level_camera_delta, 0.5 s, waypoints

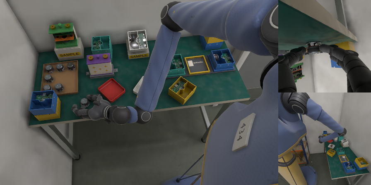R -296 947 508, -80 44 42, -53 -19 -82, 53, tips 0 -64 177, 15 -4 167, -15 27 178. Base. Camera 980, -1 85 52, 100 1 0

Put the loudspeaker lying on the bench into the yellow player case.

R500499500500500500477t500514500i500500500m500500500 B500500500
